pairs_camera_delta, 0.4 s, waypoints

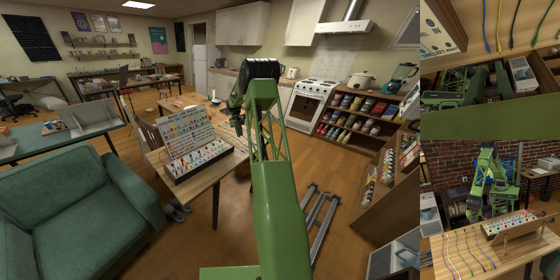R 227 -25 1048, 26 93 27, 74 -37 56, 22. Base. Head -2 35. Camera 1493, 0 -82 -57

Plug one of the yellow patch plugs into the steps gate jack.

position x=+47 y=+15 z=+59 rotation rx=-17.0 ry=+10.0 rz=-12.4 | base forward=+0 left=+0 turn_left=+0.0 | head pan=-0.1 tilt=+0.0
